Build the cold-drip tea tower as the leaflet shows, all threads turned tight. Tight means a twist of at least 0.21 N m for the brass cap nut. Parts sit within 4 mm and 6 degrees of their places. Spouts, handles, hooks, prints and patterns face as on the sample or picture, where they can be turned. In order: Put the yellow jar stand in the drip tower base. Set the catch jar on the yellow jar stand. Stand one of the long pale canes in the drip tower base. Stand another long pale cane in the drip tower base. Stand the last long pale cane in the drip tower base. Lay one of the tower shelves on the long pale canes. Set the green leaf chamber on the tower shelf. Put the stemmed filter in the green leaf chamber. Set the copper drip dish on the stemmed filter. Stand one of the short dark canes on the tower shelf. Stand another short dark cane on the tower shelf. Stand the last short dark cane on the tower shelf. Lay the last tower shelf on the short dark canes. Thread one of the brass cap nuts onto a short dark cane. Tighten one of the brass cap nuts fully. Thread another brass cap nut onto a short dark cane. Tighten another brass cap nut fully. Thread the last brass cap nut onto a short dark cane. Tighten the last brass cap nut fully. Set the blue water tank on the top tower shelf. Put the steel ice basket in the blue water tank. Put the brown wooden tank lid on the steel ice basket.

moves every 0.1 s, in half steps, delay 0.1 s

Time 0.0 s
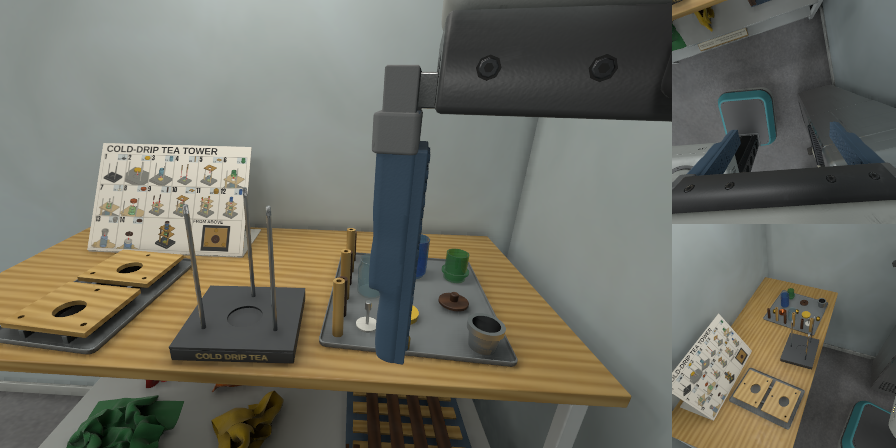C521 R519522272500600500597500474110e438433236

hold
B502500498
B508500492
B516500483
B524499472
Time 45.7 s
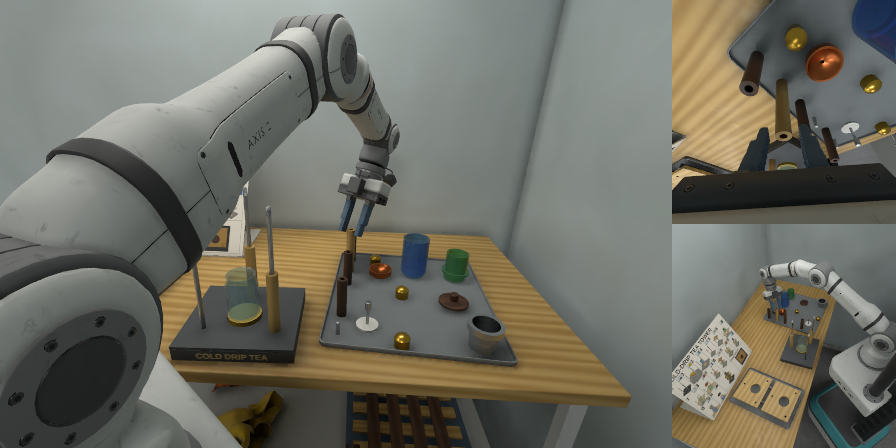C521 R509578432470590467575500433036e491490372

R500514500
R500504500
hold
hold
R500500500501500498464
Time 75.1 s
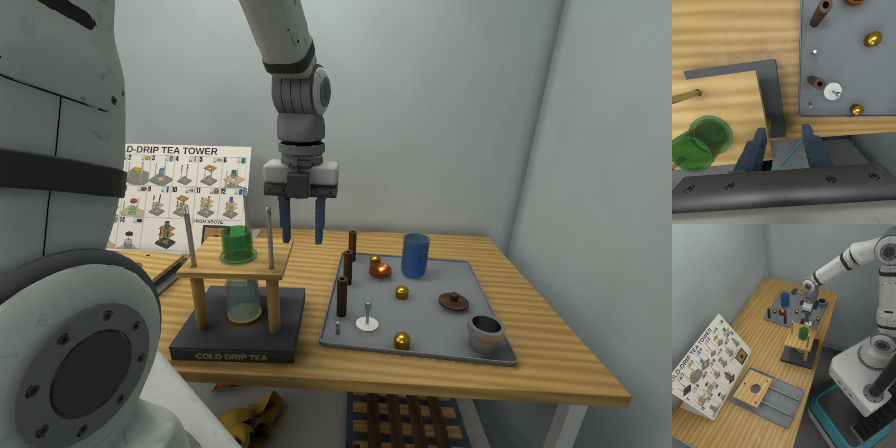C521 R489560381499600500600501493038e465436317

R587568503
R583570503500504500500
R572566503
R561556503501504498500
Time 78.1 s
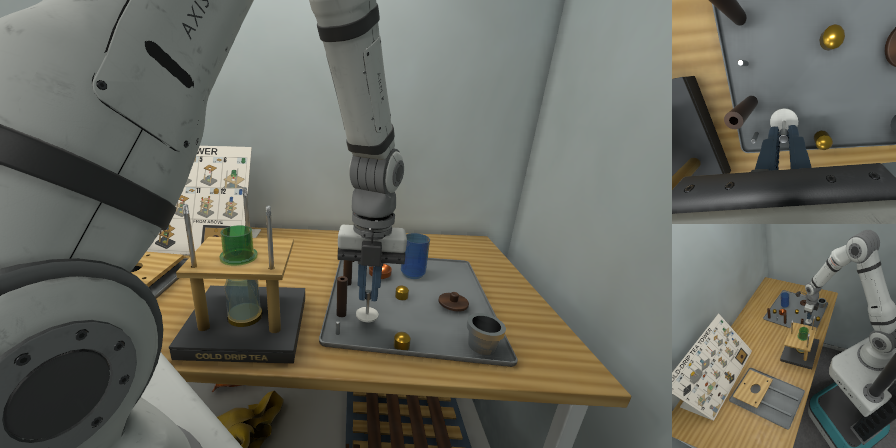C521 R515585381500600500599500488011e487450338

R466406499
R453408498498498499500
R445410497500496500500
R438414499
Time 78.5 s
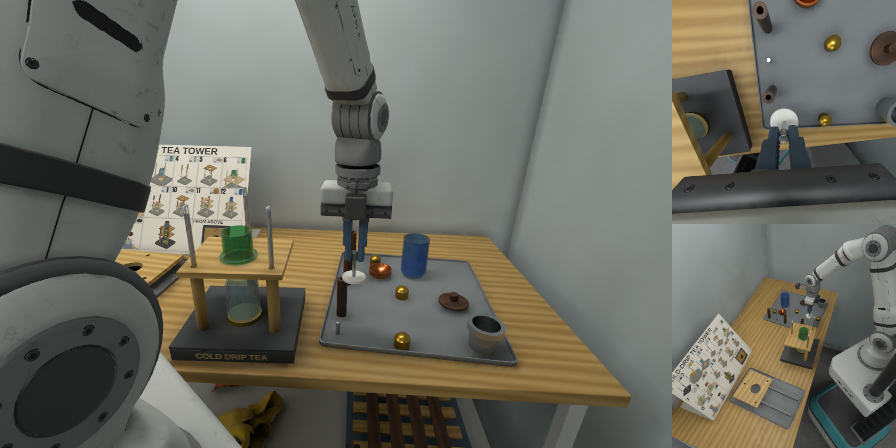C521 R507564381501600500599499490011e476441325

R434420497499496502500
R430424498
R425426498
R419430498500496500500
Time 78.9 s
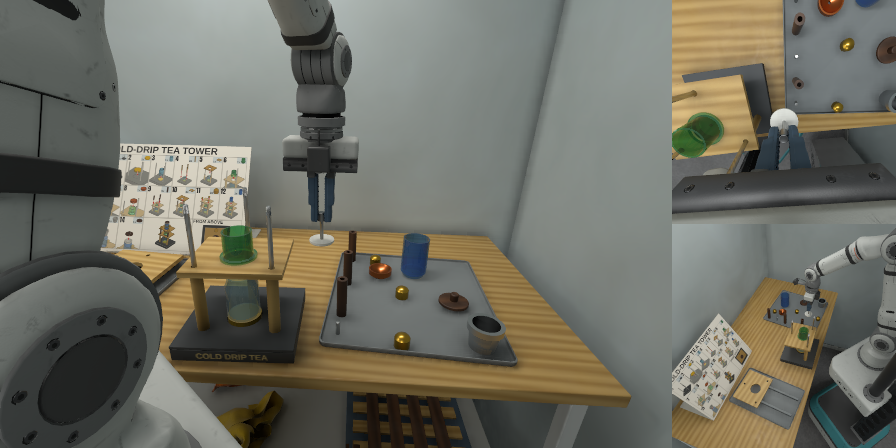C521 R492547381500600500600500492011e465434312

R416434499
R416440499499496502500
R417444497
R423452499499498502500
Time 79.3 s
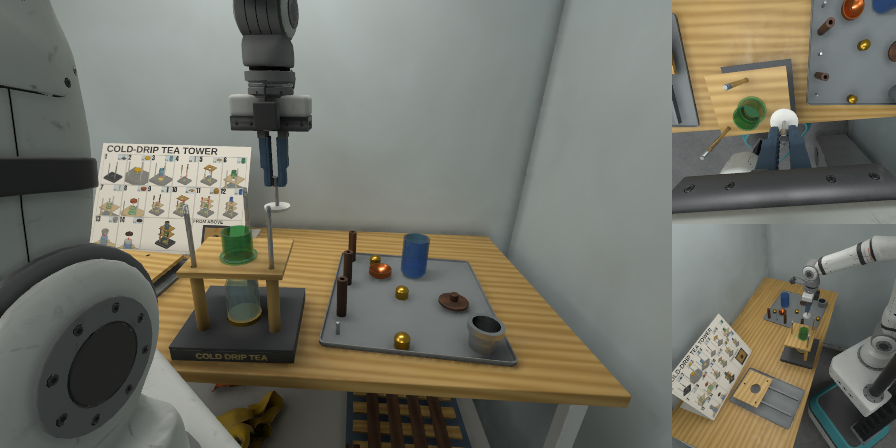C521 R474533381501600500600499495011e458432300

R432464498500496500500
R448480501
R465492501
R480498501
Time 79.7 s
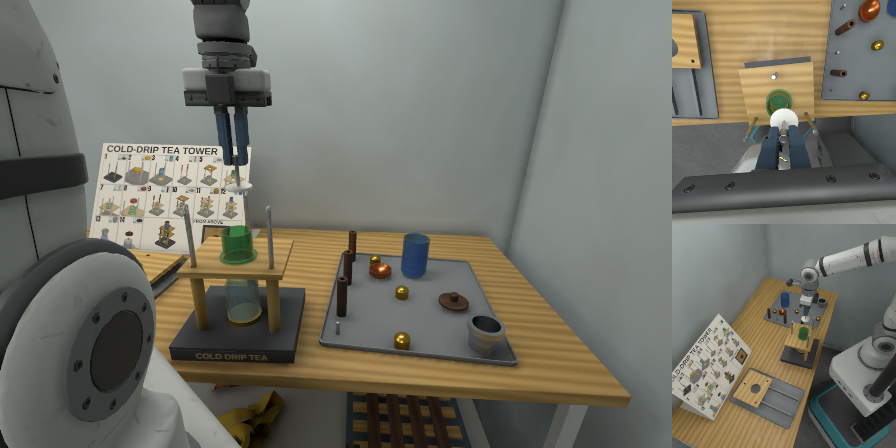C521 R461526381501600500600499497011e456431295

hold
hold
hold
R500516500501498503500
R500534500
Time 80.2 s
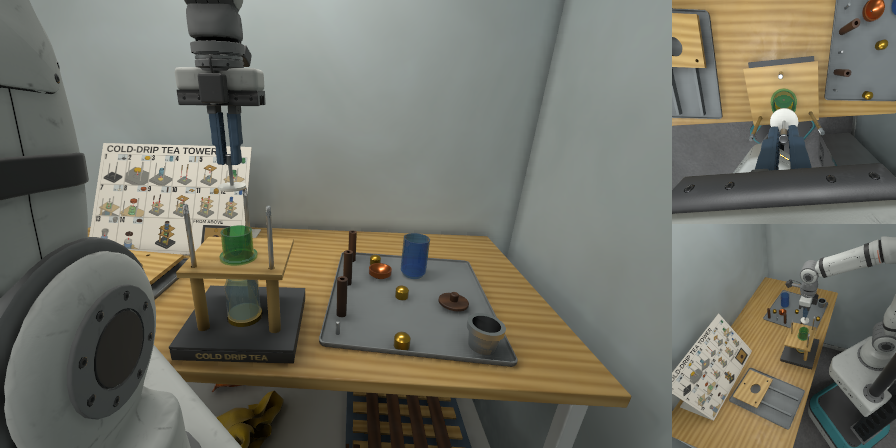C521 R459526381501600500600499496011e455431295

R500552500
R500564500
R500562500
R500550500
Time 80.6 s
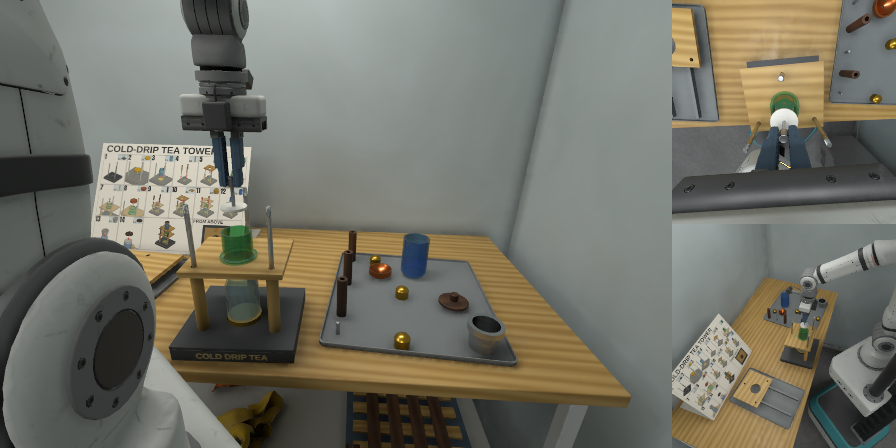C521 R459537381499600500600501497011e456432299

R501534498
R500522500
R500510500
hold
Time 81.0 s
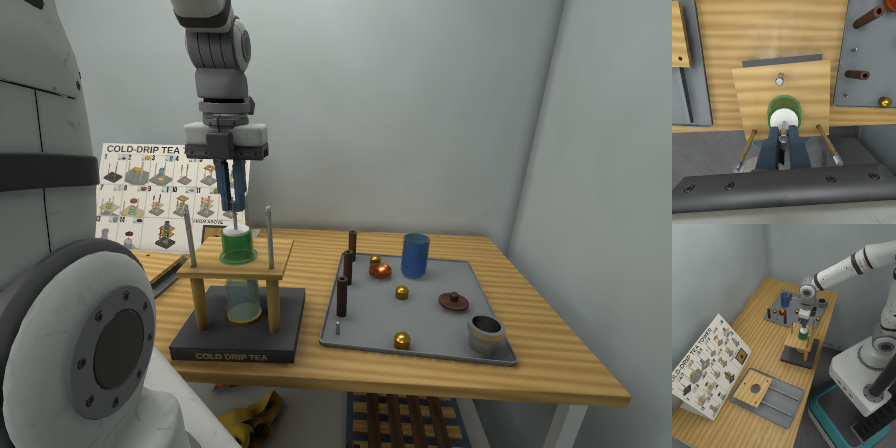C521 R459545381499600500600501497011e456432304

hold
R500518500
R500540500
R500554500
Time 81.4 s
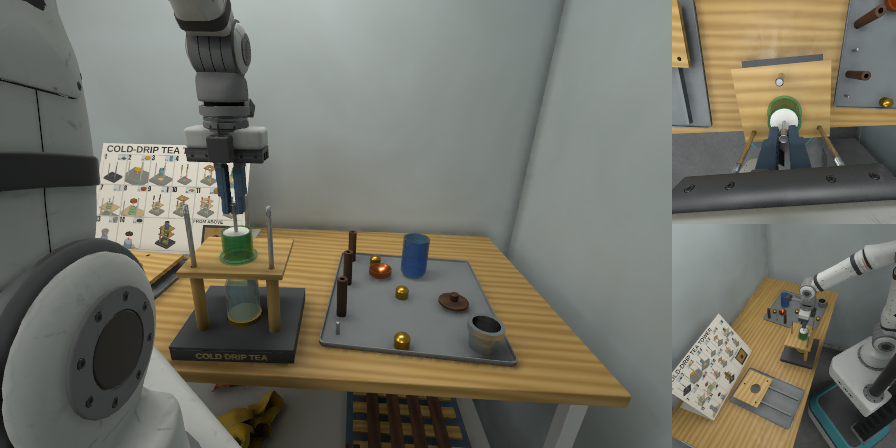C521 R459548380499600500600501497011e456433307

R501558498
R500546500
R500530500
R500512500
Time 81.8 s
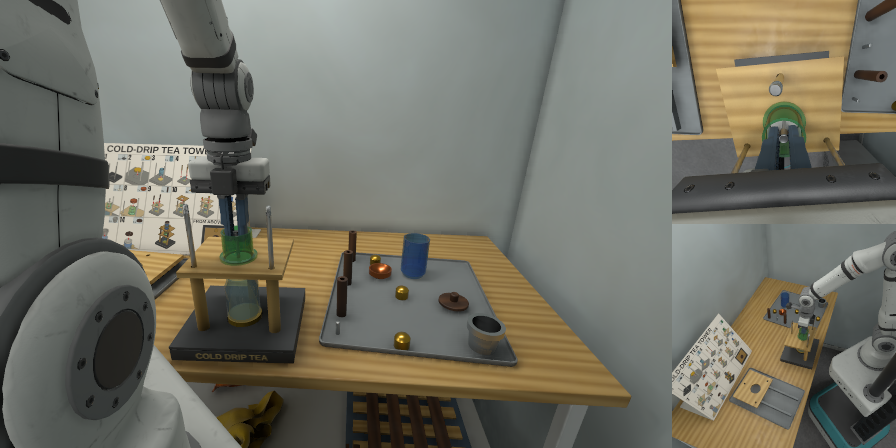C521 R459558380499600500600501497011e456434314

hold
hold
R500502500502500501510
R500502500502500501506
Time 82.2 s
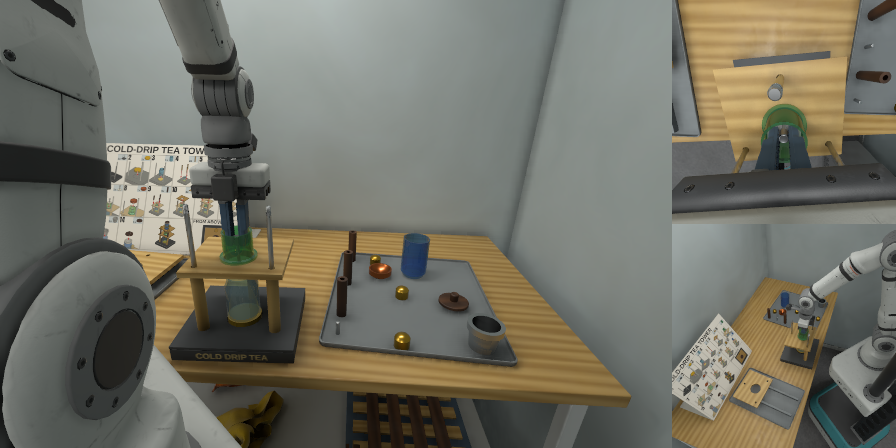C521 R459560380499600501600501497011e456435315

hold
hold
hold
hold
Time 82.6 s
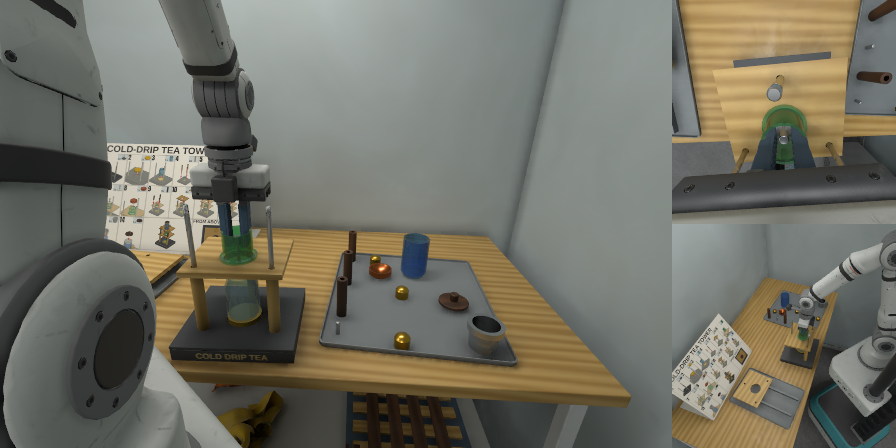C521 R459560381499600501600501497017e456435315

R500490500
R500474500
R504458501
R510446506500498500500
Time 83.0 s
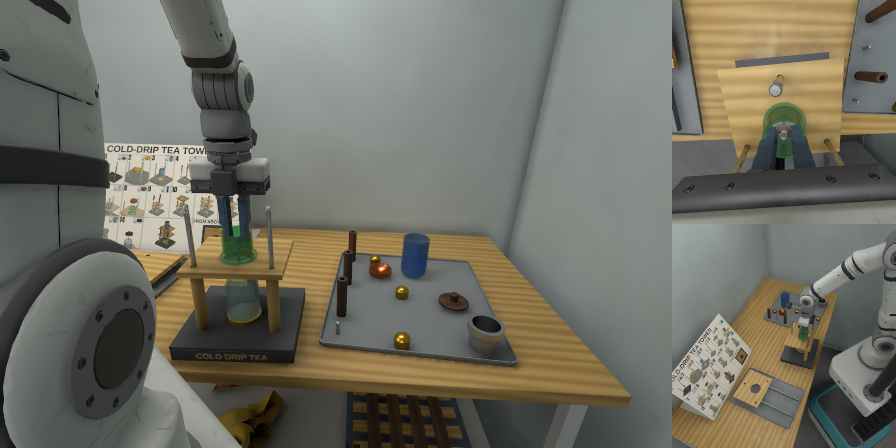C521 R459556380499600501600501497017e456434313

R527450519498492499500
R550464537498486499500
R570486552500480500540
R582506559500474500540
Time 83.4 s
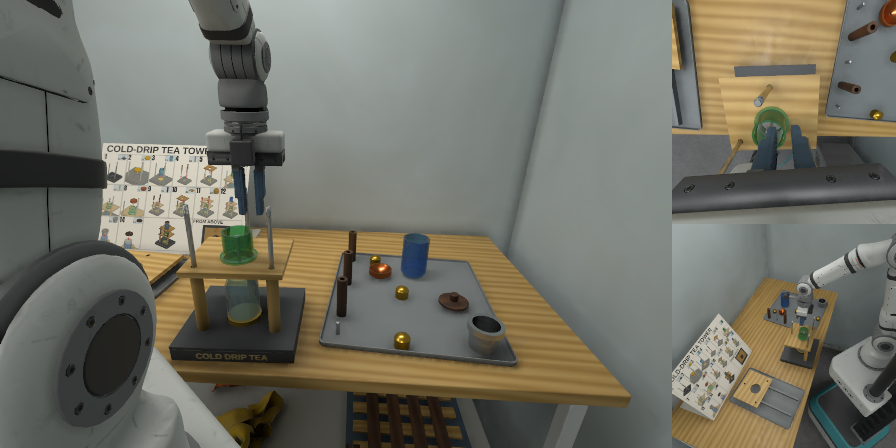C521 R467547386499600501600501505017e457433310

R586518560501470498540
R584526560501468498540
R582532559501468498534
R582538559501468498500
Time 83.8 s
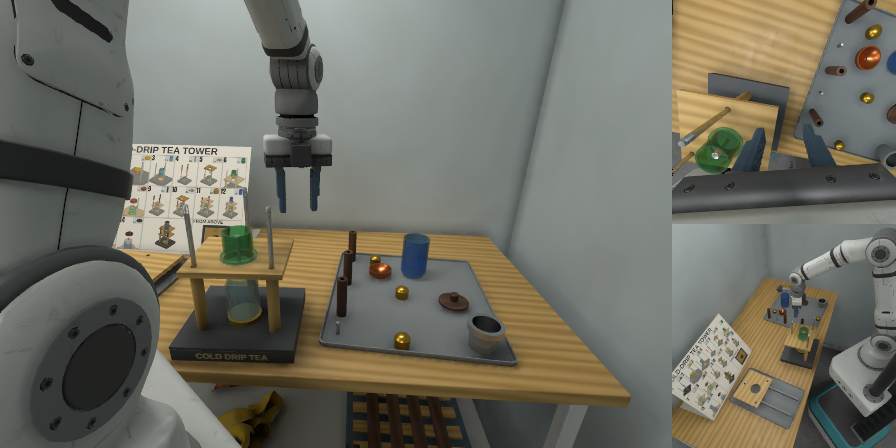C521 R485551399499600500596501527050e464438323

R580542558501468498500
R578546557500468500500
R576550557501470498500
R575556554501470498500
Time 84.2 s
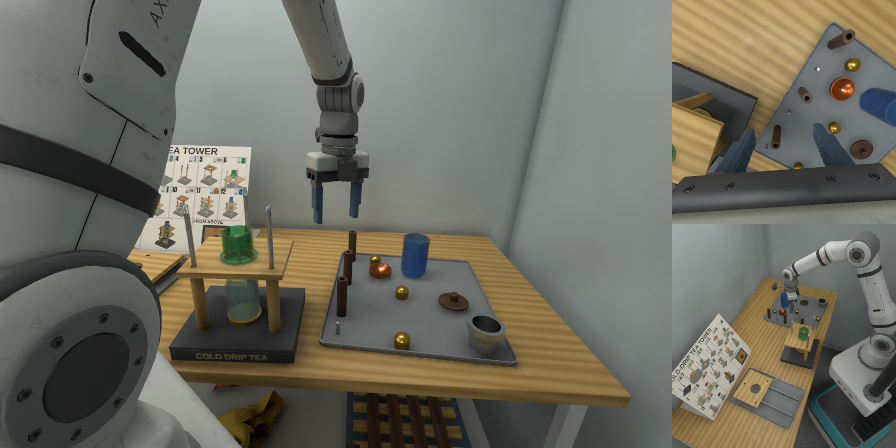C521 R503561411499600500587501549070e474447338

R572558552501468498500
R569562549501468498500
R563568547501468498500
R556574542501470498500
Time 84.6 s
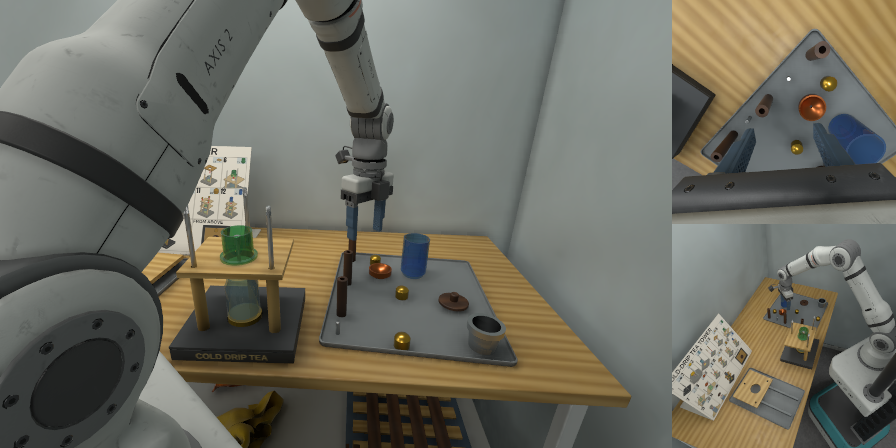C521 R519574422499600499573501569070e484460352

R545574533501470498500
R532568523502474501500
R518554514502480501500
R506538507501486498500
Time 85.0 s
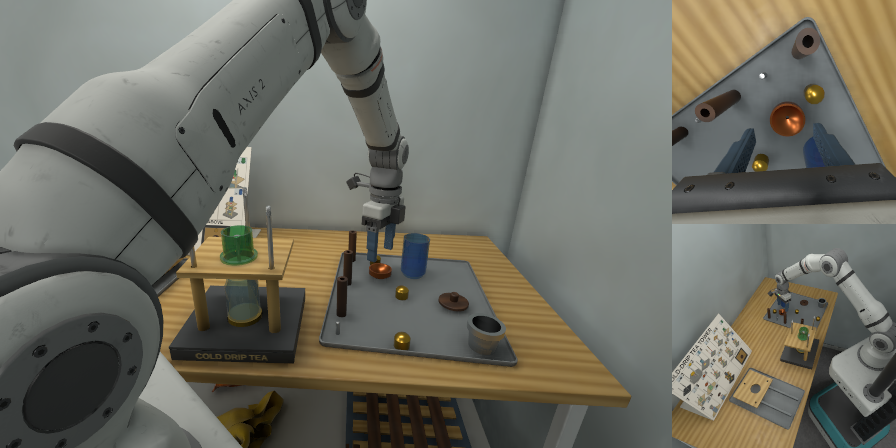C521 R528589428499600499557501582070e492474361

R501520503501492498500
R500506500
hold
hold
